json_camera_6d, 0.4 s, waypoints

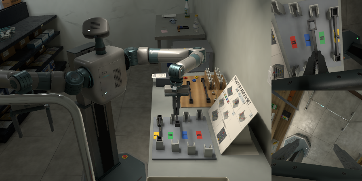R -454 187 1204, 7 88 46, -96 18 -20, 128. L 233 124 1508, 7 88 48, -99 2 11, 9. Base. Camera 974, -8 -88 -47
{"right": {"position": [-0.454, 0.187, 1.204], "rotation": [0.259, 0.433, -0.863, -0.963, 0.183, -0.197], "gripper": 0.128}, "left": {"position": [0.233, 0.124, 1.508], "rotation": [-0.087, 0.481, -0.872, -0.994, 0.022, 0.111], "gripper": 0.009}, "base": [0.000, 0.000, 0.000]}

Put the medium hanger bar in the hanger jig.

{"right": {"position": [-0.454, 0.187, 1.204], "rotation": [0.259, 0.434, -0.863, -0.963, 0.185, -0.196], "gripper": 0.128}, "left": {"position": [0.214, 0.183, 1.467], "rotation": [-0.086, 0.472, -0.877, -0.994, 0.025, 0.111], "gripper": 0.000}, "base": [0.000, 0.000, 0.000]}
